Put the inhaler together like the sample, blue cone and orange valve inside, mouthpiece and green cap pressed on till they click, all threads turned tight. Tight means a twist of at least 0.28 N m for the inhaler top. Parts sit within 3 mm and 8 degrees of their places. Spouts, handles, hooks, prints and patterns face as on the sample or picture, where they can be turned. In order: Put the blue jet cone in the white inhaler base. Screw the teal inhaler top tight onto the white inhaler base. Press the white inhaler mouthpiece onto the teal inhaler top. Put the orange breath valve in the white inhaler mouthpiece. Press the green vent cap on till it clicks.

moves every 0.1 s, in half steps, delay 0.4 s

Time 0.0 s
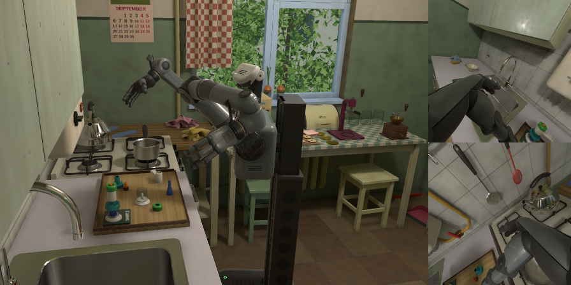C520 R410603688491547412415543531096t517487622i529606624m506607625r482607621e490631760 L485611527418555517523503597096t517513622i529394623m506393625r482393621e481580612

hold
R500496500 L500496500
R500490500e500490500 L500490500e500490500
R500480500e501480502 L500480500e500478500
R502470499e501470502 L502470499e500468500
R503462500e500462500 L502462499e500464500
R501452502e499458498 L500454500e501460502
R500448500e498454497 L500448500e501458502
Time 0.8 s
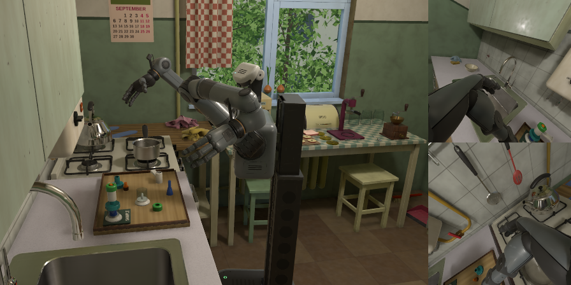C520 R410601688491547412415543531096t517487622i529606624m506607625r482607621e490630760 L485609528418555517523503597096t517513622i529394623m506393625r482393621e481580612

R500454500e499456498 L500454500e500458500
R500460500e500460500 L500460500e500460500
R500460500e500460500 L500460500e500460500
R500458500e500458500 L500458500e500460500
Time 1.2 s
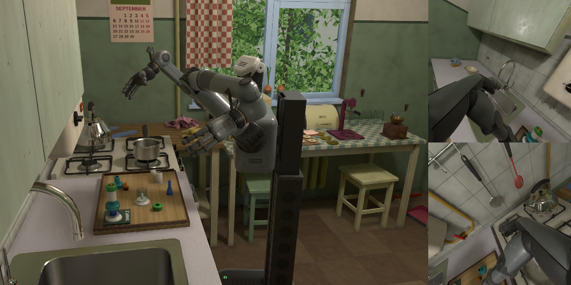C520 R410592688491547412415543531096t517487622i529606624m506607625r482607621e490622759 L485600527418555517523503597096t517513622i529394623m506393625r482393621e481572612

R500460500e500460500 L501460502e500458500
R502460499e500460500 L501460502e500458500
R502456499e500458500 L500458500e500458500
R500458500e500458500 L500460500e500458500
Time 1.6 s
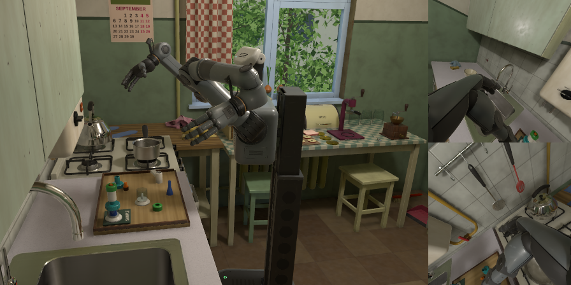C520 R410583688492547412416543531096t517487622i529606624m506607625r482607621e490613759 L485591527418555517523503597096t517513622i529394623m506393625r482393621e481563612

R500460500e500458500 L502460499e500458500
R500460500e500460500 L500460500e500458500
R500460500e500458500 L500460500e500458500
R500458500e500458500 L500458500e500458500
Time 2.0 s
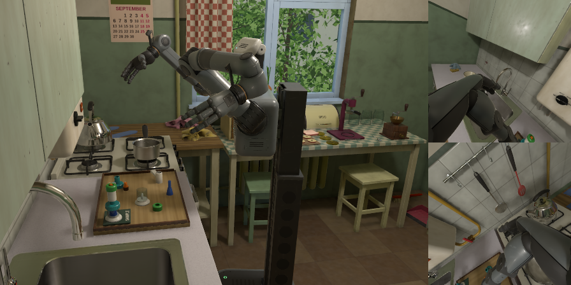C520 R410573688491547412415543531096t517487622i529606624m506607625r482607621e489604759 L485582528418555517523503597096t517513622i529394623m506393625r482393621e481554612

R500458500e500458500 L502458499e499458498
R500456500e500458500 L502458499e500458500
R502460499e500460500 L500460500e500460500
R502460499e501460502 L500460500e500460500
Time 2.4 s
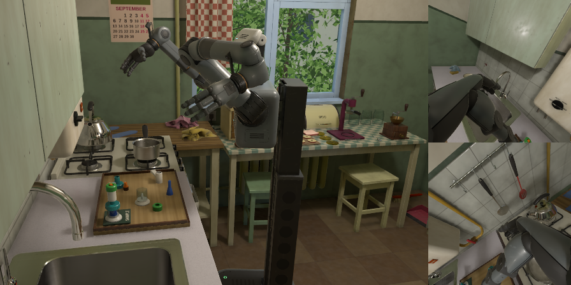C520 R410565688492547412415543531096t517487622i529606624m506607625r482607621e490595759 L485573528418555517523503597096t517513622i529394623m506393625r482393621e481545612

R500462500e500460500 L500460500e500460500
R498460501e500460500 L500460500e500460500
R500462500e500462500 L500462500e500460500
R502466499e502464503 L500468500e499460498
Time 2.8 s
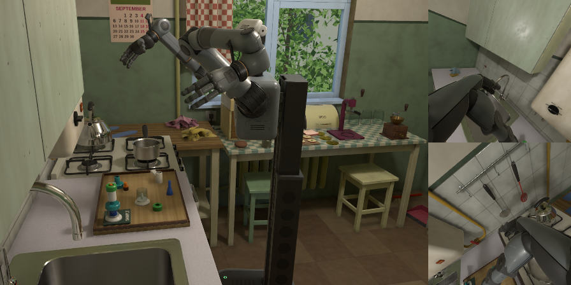C520 R410556688491547412415543531096t517487622i529606624m506607625r482607621e489586759 L485564527418555517523503597096t517513622i529394623m506393625r482393621e481536612

R502476499e505472504 L500476500e498466497
R500488500e502484503 L500488500e499482498
hold
L500498500
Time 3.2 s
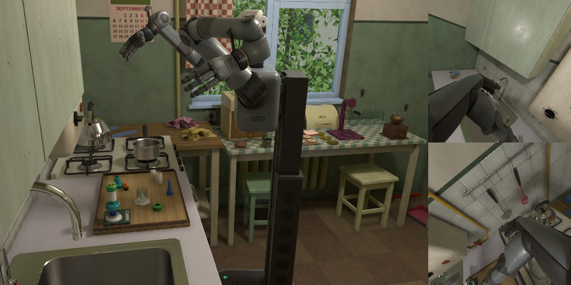C520 R410547688491547412415543531096t517487622i529606624m506607625r482607621e490577759 L485555527418555517523503597096t517513622i529394623m506393625r482393621e481527612

hold
hold
hold
hold
